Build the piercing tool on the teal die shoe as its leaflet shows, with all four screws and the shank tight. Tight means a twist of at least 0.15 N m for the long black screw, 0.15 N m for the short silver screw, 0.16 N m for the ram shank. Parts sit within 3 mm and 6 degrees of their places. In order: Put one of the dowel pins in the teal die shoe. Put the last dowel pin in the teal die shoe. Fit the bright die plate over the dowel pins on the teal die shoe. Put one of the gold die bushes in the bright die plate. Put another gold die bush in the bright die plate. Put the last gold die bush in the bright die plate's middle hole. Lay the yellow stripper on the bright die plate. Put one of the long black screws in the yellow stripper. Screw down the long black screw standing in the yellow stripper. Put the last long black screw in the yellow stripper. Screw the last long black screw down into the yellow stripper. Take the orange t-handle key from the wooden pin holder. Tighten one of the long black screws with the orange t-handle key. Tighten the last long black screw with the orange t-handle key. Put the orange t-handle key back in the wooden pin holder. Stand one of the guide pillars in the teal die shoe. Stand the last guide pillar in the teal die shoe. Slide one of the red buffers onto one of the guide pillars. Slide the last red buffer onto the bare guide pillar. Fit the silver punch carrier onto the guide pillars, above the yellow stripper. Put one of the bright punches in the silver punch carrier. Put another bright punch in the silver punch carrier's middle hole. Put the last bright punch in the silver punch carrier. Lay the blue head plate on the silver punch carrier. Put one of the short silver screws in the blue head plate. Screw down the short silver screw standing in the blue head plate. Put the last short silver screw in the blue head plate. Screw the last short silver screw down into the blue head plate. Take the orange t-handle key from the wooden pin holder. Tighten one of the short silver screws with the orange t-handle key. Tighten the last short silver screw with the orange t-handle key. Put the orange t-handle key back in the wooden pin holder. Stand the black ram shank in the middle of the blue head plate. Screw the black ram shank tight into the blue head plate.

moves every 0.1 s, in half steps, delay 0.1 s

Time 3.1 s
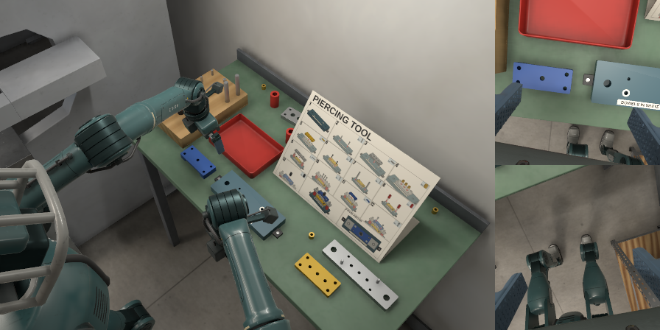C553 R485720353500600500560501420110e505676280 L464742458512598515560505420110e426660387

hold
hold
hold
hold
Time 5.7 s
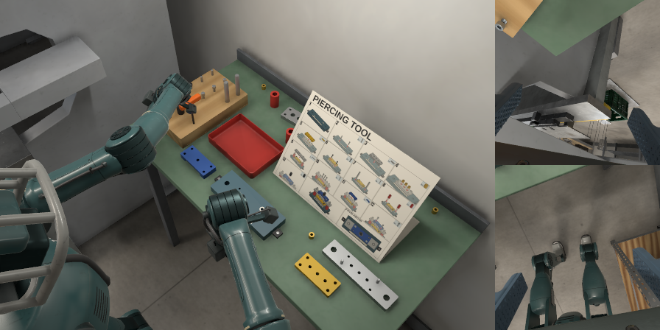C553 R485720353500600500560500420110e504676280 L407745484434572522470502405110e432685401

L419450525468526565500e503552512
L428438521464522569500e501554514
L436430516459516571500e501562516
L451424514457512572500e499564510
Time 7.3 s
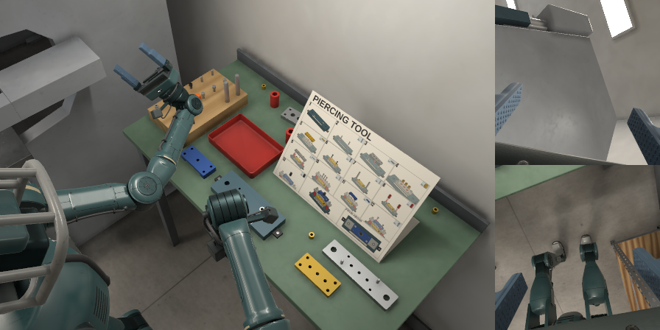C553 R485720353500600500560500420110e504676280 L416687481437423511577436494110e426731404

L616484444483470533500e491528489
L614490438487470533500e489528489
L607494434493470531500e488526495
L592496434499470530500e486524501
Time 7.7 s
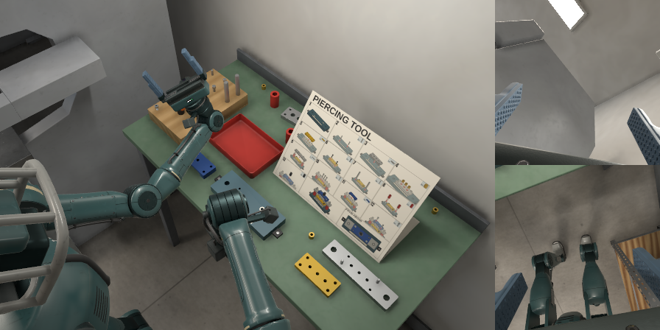C553 R485720353500600500560500420110e504676280 L442683469456411510589459521110e425737401

L578494439505474529500e481522510
L563492446512478527500e476522520
L553492453518482528500e469522529
L546492458525484530500e462518541
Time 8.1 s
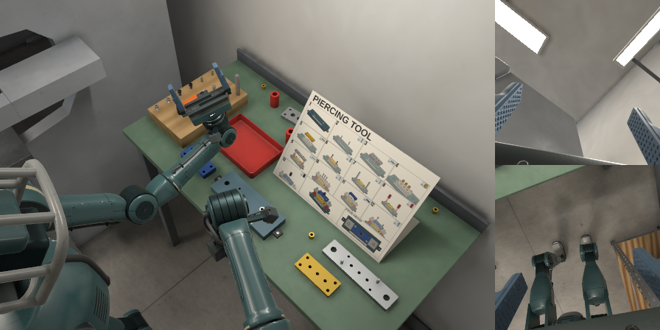C553 R485720353500600500561500420110e504676280 L462682454478403498590479539110e419743405

L544494464533484537500e453516550
L547500468540484546500e440512561
L549508466547482553500e431506570
L546512464553478555500e429496574
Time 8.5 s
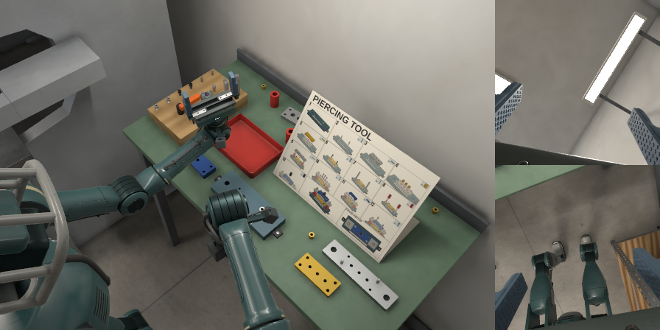C553 R485720353500600500560500420110e504676280 L472681446510405471588495546110e407746418

L542516458561478554500e429480572
L536520453570478549500e433462572
L528528454576478545500e437450571
L520538460581478542500e438440565
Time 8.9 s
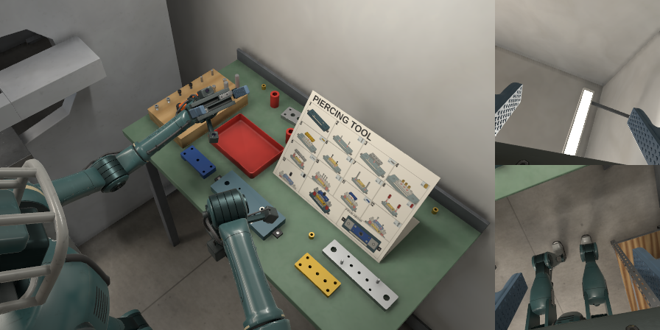C553 R485720353500600500560500420110e504676280 L481686436549440437579501561110e392739433

L511546473585476538500e438432559
L499554490587476534500e437426552
L485560509585478532500e438424544
L472562525582482530500e437428534
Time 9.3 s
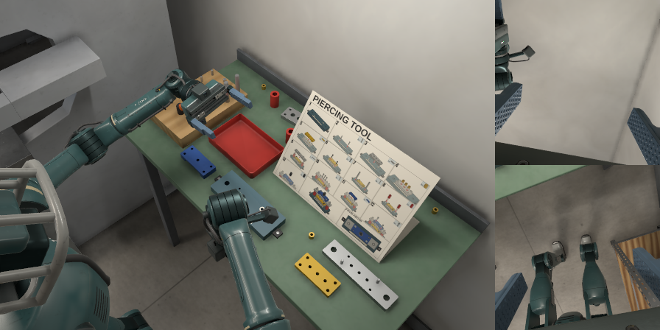C553 R485720353500600500560500420110e504676280 L483698431570503429570479569110e379723445

L460562537576486525500e439432527
L450562542572490525500e440440519
L438560540566496526500e447446513
L430556538558504527500e451452508
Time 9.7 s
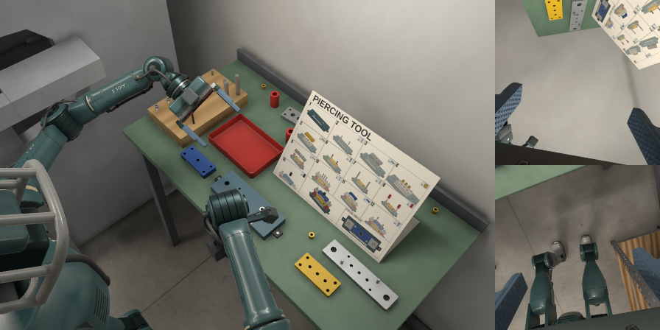C553 R485720353500600500560500420110e504676280 L473712440571552452570456556110e365710449

L426552535552508529500e457458504
L423550529547512530500e460466500
L419548525541516532500e464472499
Re500494500 L418542523535518531500e466472497
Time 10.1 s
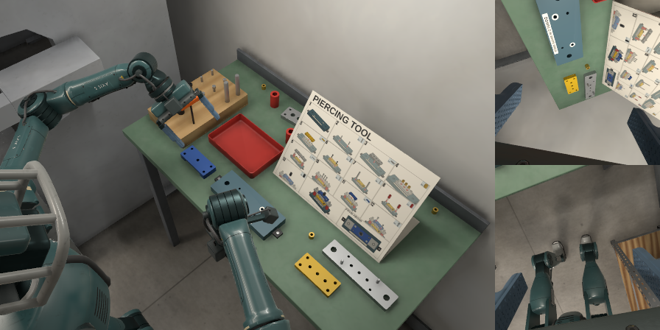C553 R485719353500600500561500420110e504676280 L456723447553581474583456533110e356702449

L418536519529518531500e470480497
L420530515525516530500e474484496
L426526513521516530500e478484496
L431522512518516528500e480488496
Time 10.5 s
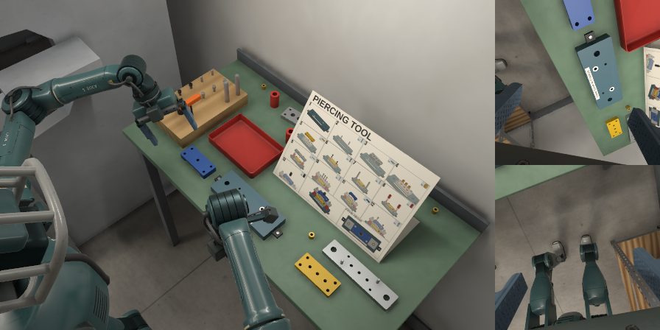C553 R485720353500600500560500420110e504676280 L438731451530595488595472513110e349698449

L437518510514514525500e482490496
L443514509510512523500e482486494
L449510507508510519500
L457506506506508517500
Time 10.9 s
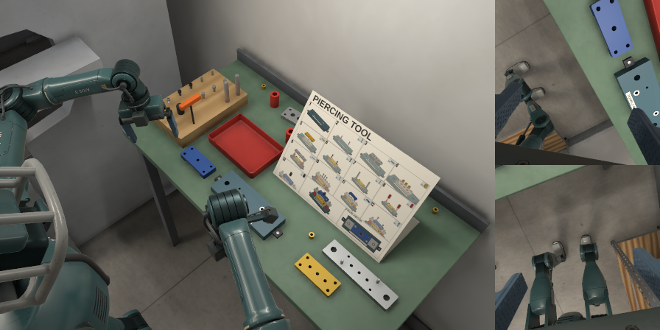C553 R485720353500600500560500420110e504677280 L424735453511599496599489501110e345696447

L466506503505506514500
L472506501505504511500
L480504502503504508500e494496499
L490502501e498494500
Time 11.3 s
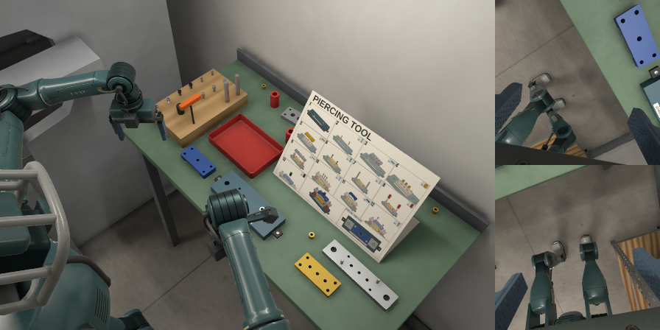C553 R485720353500600500561500420110e504676280 L417736454502600500600498496110e343696447

L496502502e500496500
Le500500500
hold
hold
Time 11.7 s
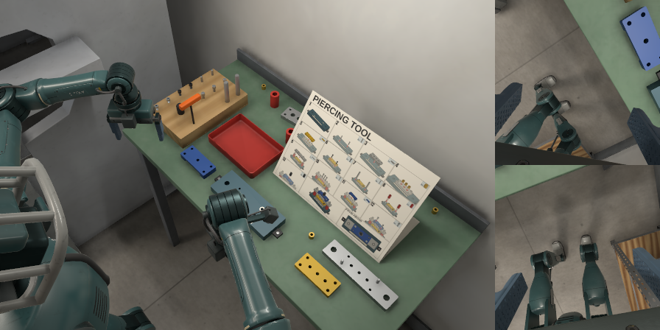C553 R485720353500600500560500420110e504675280 L416736454500600500600500495110e343695447

hold
B504501500
B512502500
B524503500
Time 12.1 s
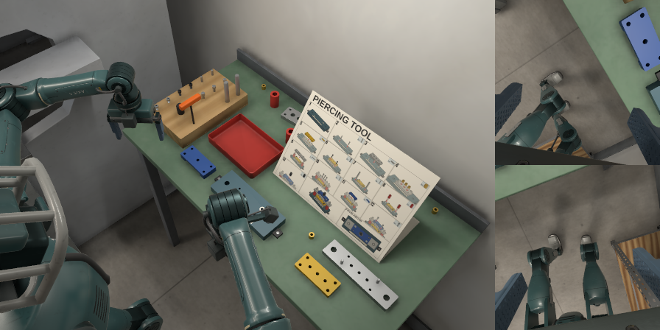C553 R486719354500600500560500420110e506675282 L417736455501600500600499495110e344695449

B535504500
B545506500
B552507500
B558507500
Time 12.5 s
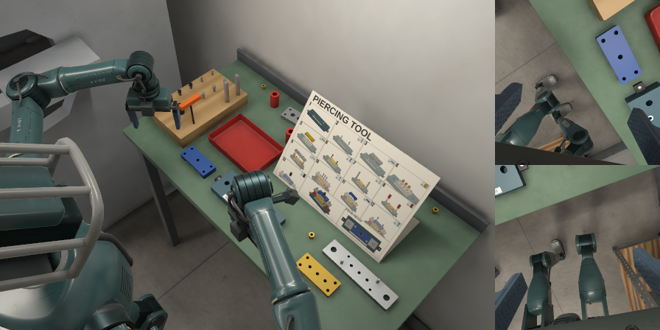C553 R499720368500600500560500420110e520675295 L431736469500600500600499495110e358695462

B562507500
B563508500
B563508500
B561508499
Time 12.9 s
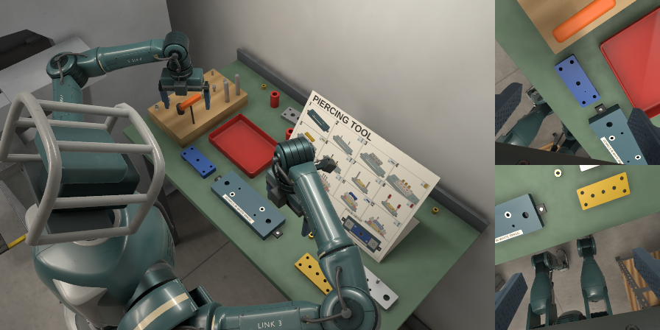C553 R520720388500600500560500420110e540675315 L451736489500600500600500495110e378695482

B556507499
B549506500
L498498498502500500500 B542505500
B533504500
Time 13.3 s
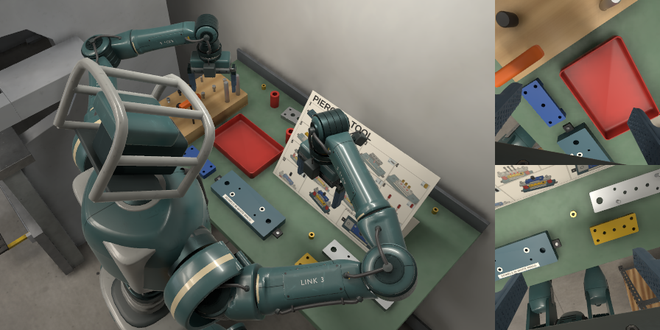C553 R537720404500600500560500420110e556675331 L468736505500600500600500495110e395695498

B522503500
B511502500
hold
hold
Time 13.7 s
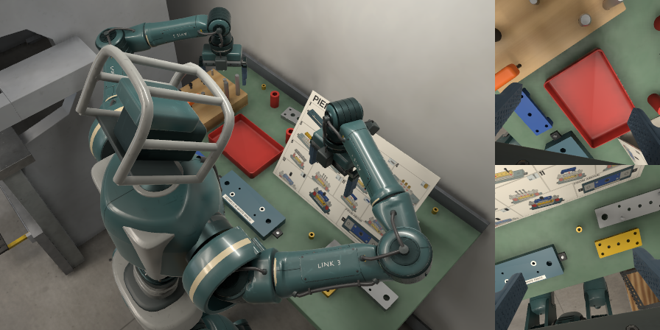C553 R541720408500600500560500420110e561675335 L473736509500600500600500495110e399695502

hold
hold
L500502504
L494504520500496500500
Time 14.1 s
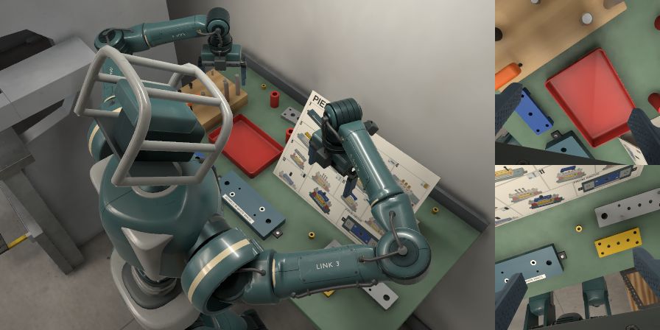C553 R541720408500600500560500420110e560675335 L472736509500600500600500495110e399695502

L488510541500490500460
L482522567500484500460
L476532586500480500460
L473538594500480500460
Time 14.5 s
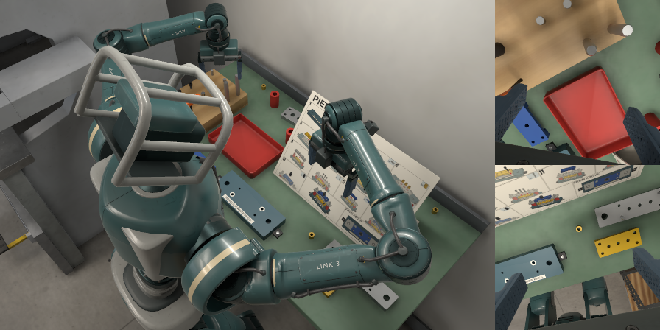C553 R541720408500600500560500420110e561675335 L469741523500600500600500506091e398697502

L473542596500480500460
L473546596502478500460
L475550594502478500460
L475554592502478500460
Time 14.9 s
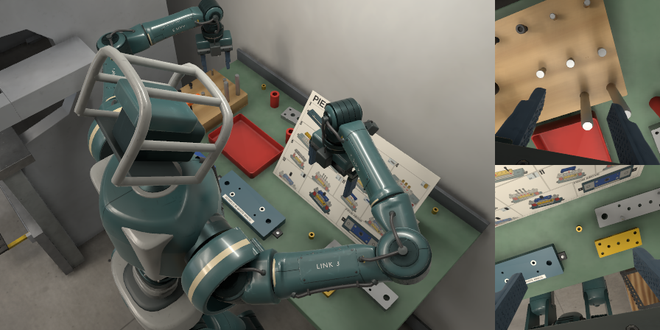C553 R541720408500600500560500420110e561675335 L462751544500600500597500523055e400700503

L476556588502480500466
L479560580500482500500
L484564567500484498500
L490558541502488498500
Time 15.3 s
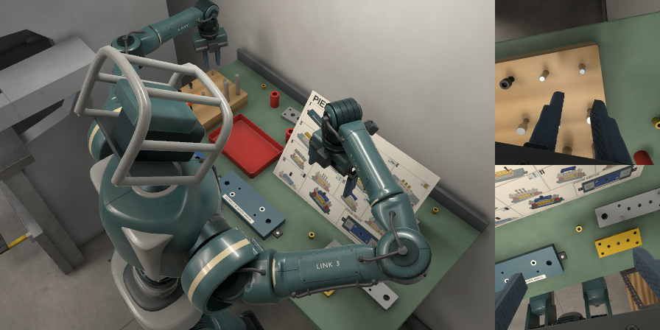C553 R541720408500600500560500420110e561675335 L457764562500600499593500537021e410704504

L496548518
L502540504502498500500e508508499
L502534500
L502520500
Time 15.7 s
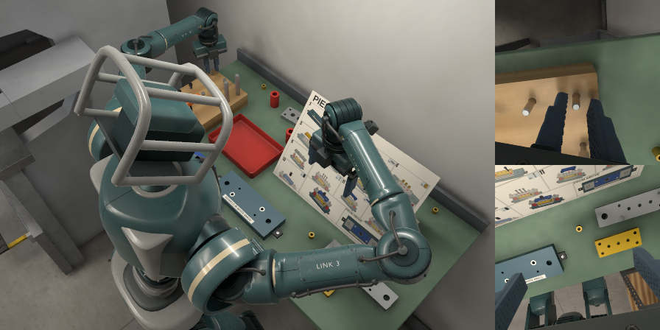C553 R541720408500600500560500420110e561675335 L457774564500600500592500539021e413707504

hold
hold
hold
L498500500
L496500500502502500478
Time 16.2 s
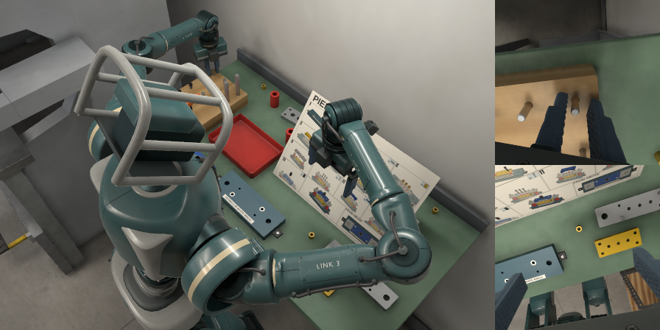C553 R541720408500600500560500420110e561675335 L457775564500600500592500539021e413707504

hold
hold
hold
hold
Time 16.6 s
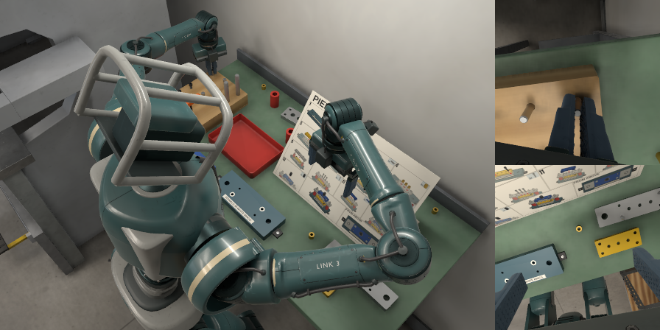C553 R541720408500600500560500420110e561675335 L456775564500600501592500538007e412707504

hold
L500496500
L500480500
L500464500
L500452498500498500500
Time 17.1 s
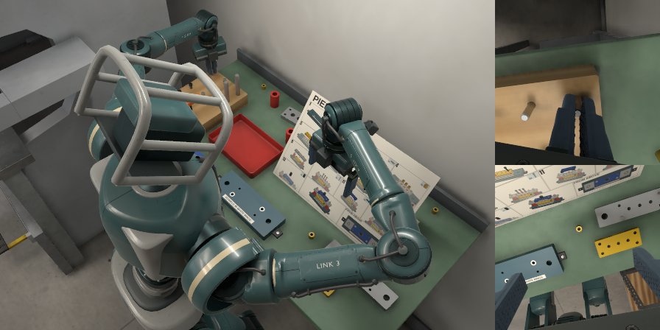C553 R541720408500600500560500420110e561675335 L456772564500600501592500538007e411705504

L503444492
L508430475498498500500
L514420457498496502500
L520426436500494502500
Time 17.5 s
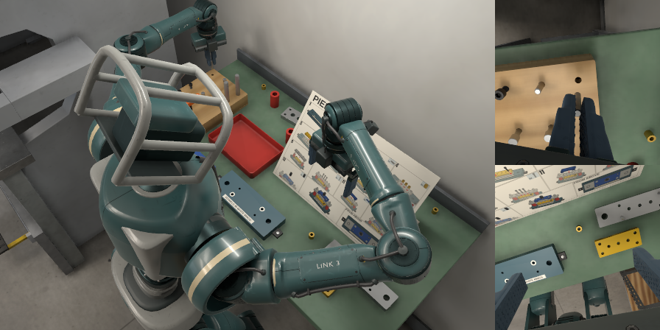C553 R541720408500600500560500420110e561675335 L457760561500600501592499540007e408702504

L526442418500494500500
L529458406498494500500
L531470400498492500500
L531480398498492500500
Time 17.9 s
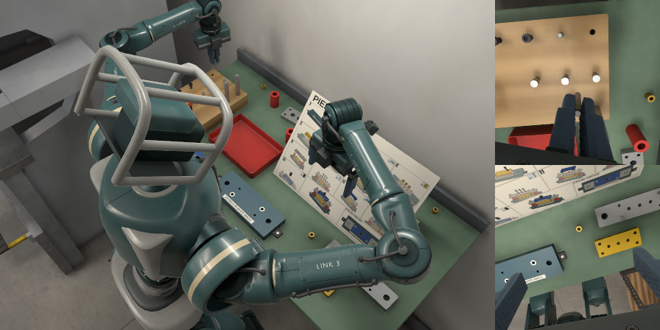C553 R541720408500600500560500420110e561675335 L464746541500600501590500544007e399698502

L532488396498494500500e492494497
L534494395498494500500e502494500
L534498395498492500500e510496503
L534502395496492500500e516496503
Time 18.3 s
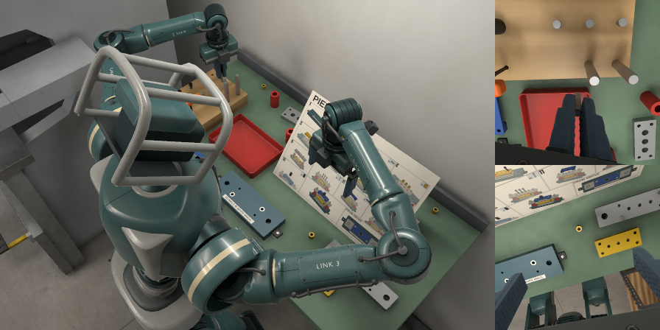C553 R541720408500600500560500420110e561675335 L471743519500600502587499549007e399697502

L534506395498494500500e522498506
L534510395498494500500e530500507
L534512395498492500500e539496508
L534514397498492500500e547498508
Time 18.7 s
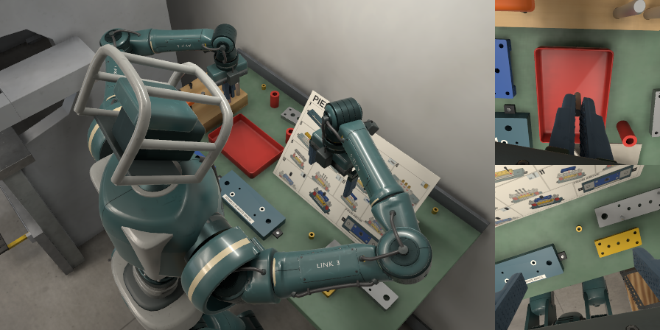C553 R541720408500600500560500420110e561676335 L478744495500600501584500554007e406696504

L534516397498494500500e558498507
L534520397498494500500e568496504
L531522398500492500500
L531524400500492500500
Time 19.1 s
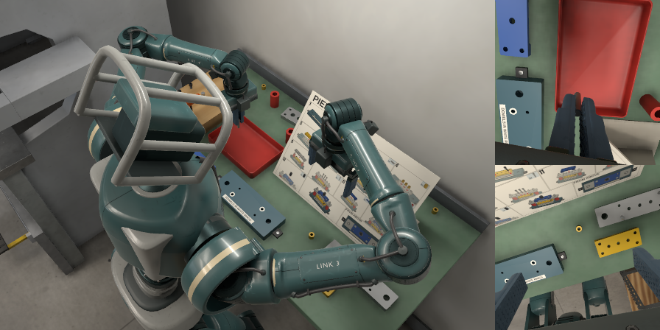C553 R541720408500600500560500420110e561676335 L486748472500600501581500558007e421696505

L531528400498494500500
L531530400498494500500
L531534402498492500500
L531540404500492498500
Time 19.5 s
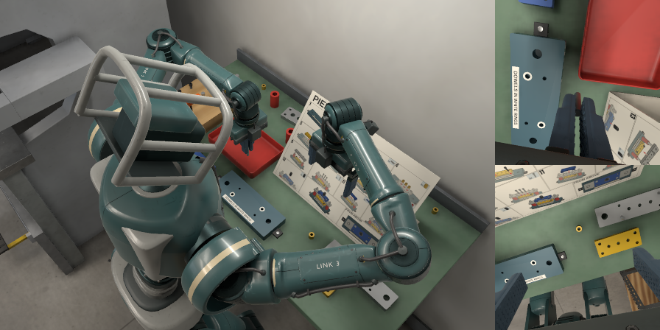C553 R541720408500600500560500420110e561675335 L493754450499600501578500563007e442698501

L531544406500494498500
L528550414498494500500e584526458
L523556426498494500500e570528458
L515552451
